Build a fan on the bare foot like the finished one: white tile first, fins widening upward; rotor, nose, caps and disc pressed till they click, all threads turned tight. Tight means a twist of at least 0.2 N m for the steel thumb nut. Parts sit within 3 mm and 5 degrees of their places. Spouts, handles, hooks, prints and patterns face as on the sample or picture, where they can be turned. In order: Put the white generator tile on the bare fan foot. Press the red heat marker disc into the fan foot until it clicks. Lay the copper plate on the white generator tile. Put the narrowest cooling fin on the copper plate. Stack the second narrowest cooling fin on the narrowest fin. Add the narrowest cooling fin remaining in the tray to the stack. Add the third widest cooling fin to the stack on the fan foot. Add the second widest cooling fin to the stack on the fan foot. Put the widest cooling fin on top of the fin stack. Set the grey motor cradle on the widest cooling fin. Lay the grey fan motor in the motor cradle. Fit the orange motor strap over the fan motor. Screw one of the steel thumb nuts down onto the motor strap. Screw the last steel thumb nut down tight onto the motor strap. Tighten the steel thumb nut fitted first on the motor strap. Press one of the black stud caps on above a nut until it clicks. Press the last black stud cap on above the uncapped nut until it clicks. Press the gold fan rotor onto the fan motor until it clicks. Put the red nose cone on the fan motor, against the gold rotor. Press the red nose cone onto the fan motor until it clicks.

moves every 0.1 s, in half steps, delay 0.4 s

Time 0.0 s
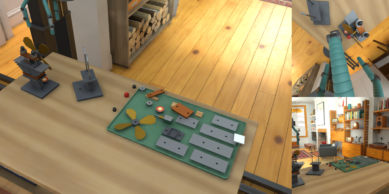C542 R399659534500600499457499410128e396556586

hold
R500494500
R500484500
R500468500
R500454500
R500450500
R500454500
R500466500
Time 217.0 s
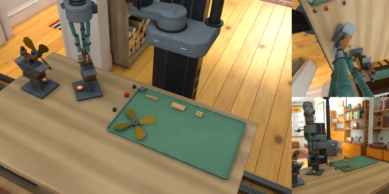C542 R439672517500600500505500400024e477576557

R500504500500594500500
R500504500500602500500
R500504500502604500500
R500504498502604498500
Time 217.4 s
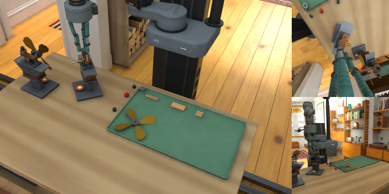C542 R439672517500600500473500404024e477576556

R500504498500606500500
R500504498500604500500
R500504498500604500500e496504501
R500502498500604500500
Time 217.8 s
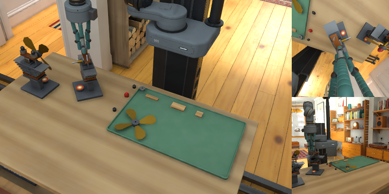C542 R439672517500600500418500442024e477575556

R500502498500604500500
R500502498500604500500
R500502498500604500500
R500502498500604500500
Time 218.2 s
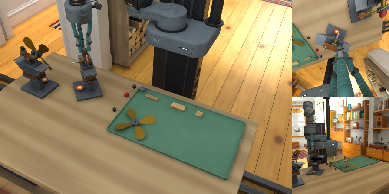C542 R439672517500600500401500517024e477575556

R500502498500602500500
R500502498502604500500
R498502498502604500500
R498502498500604500500
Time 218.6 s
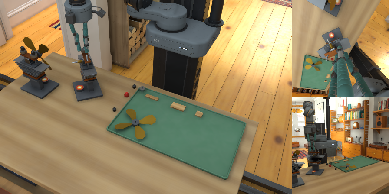C542 R440672518500600500451500587024e477574555

R498502498500602500500e498502500
R498502498500602500500
R498502498500604500500
R498502498502604500500
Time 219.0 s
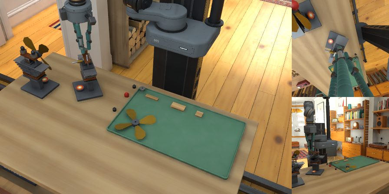C542 R440672517500600500528500596024e478574554

R498502498502602500500
R498502498502602500500
R498502498502602500500
R498502498502604500500
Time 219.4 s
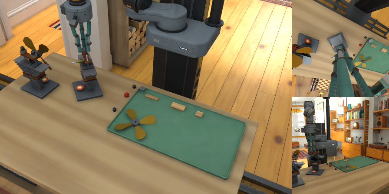C542 R440673517500600500588500548024e478574554

R498502498502604500500e500500498
R498502498502604500500
R498502500502596500500
R498502500502560500500
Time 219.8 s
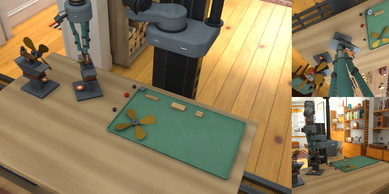C542 R440673517500600500598500482024e479573553

hold
R498502500500502500500
hold
R498502500500496500510
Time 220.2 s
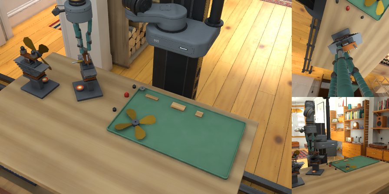C542 R440673517500600500562500421024e479573552

R498502500500476500500
R498502500500452500500
R500502500498426500500
R502500500498406500500
R502500500498396500500
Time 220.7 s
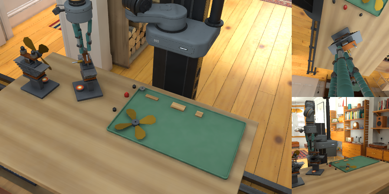C542 R440673517500600500559500419025e479573552

R500500500500394500500
R498500500500396500500
R500500500498396500500
R500500500498394500500e494504511
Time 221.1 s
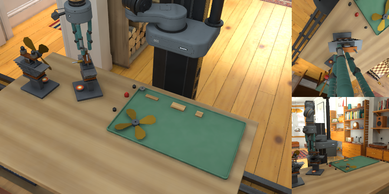C542 R440673517500600500592500460035e479573552

R500500500498394500500
R500500502498396500500
R500500500498396500500
R500500500500394500500
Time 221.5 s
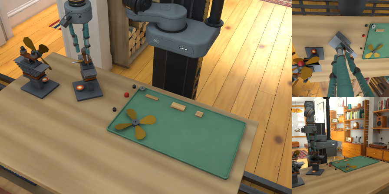C542 R439673517500600500588500547035e478574554

R500500500500396498500
R500500500500396498500
R500500500498396500500
R500500500498394500500
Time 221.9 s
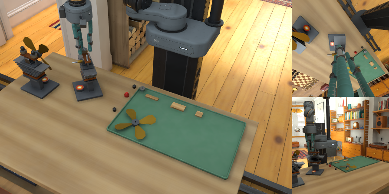C542 R439673517500600500527500596035e478574555

R500500500500394500500
R500500500500396500500
R500500500500396500500
R500500500498396500500e495508505
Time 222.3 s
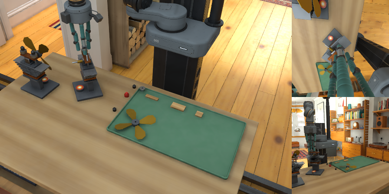C542 R439673517500600500458500591035e477574555

R500500500498394498500
R500500500500394500500
R500500498500394500500
R502500500500396500500
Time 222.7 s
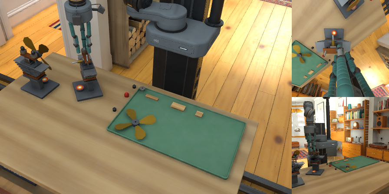C542 R439673517500600500403500524035e477575556

R500500502498396500500
R500500502498396500500
R500500500500396500500
R500500498500394500500
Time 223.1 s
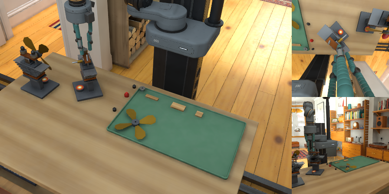C542 R439673517500600500411500455035e477575556

R500500498500402500500
R500500500500440500500
R500500502500480500500
hold
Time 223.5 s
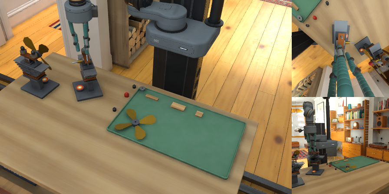C542 R439673517500600500470500405035e477575556

R500500500
R500500500500504500484
R500500500500522500500
R500500500500546500500
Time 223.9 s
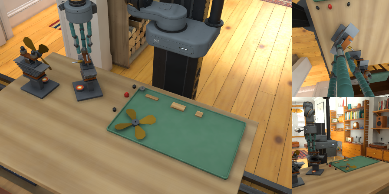C542 R440673517500600500517500401035e477576556

R500500500500574500500
R498500498502596500500e498504502
R498500498502602500500
R498500500500604500500
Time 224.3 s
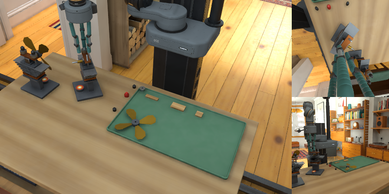C542 R440673517500600500510500400029e477576556

R498500500500606500500
R498500500500606500500
R500500500502604500500
R500500500502604500500
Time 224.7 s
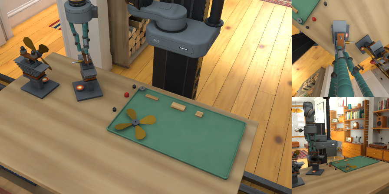C542 R440673517500600500447500415024e476576556

R500500500502606500500
R500500500502606500500
R500500500502606500500
R500500500502606500500e500502502
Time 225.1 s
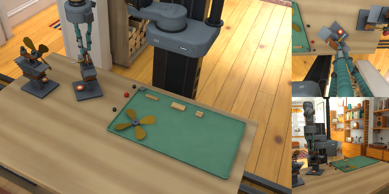C542 R440673517500600500401500489024e477575556

R500500500502604500500
R500500500500606500500
R500500498500606500500
R500500498502604500500
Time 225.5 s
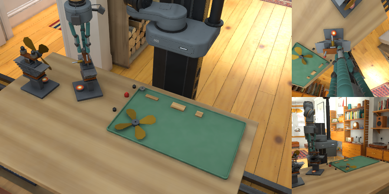C542 R439673517500600500424500565024e477575555

R500500498502604500500
R500500498502604500500
R500500498500606502500
R500500498500606502500
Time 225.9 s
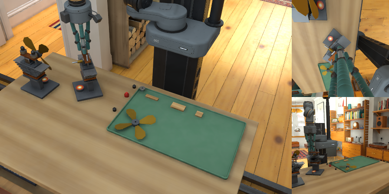C542 R439673517500600500484500599024e477575555

R500500498502606500500e500500498
R500500498502606500500
R500500498502604500500
R498500498502604500500
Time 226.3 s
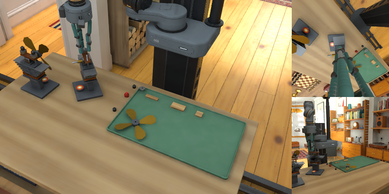C542 R439673518500600500559500580024e478574554

R498500498502604500500
R498500498500604500500
R498500498502606502500
R498500498502598500500e500500498
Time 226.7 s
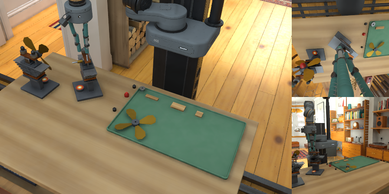C542 R440673518500600500599500513024e478574553

R498500498500560500500
R498500498500522500500
hold
hold
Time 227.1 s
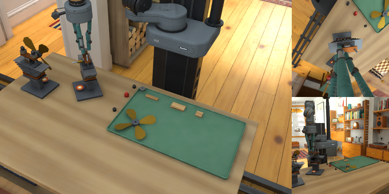C542 R440673517500600500572500431024e479573552

R500500500500500500500
hold
hold
hold
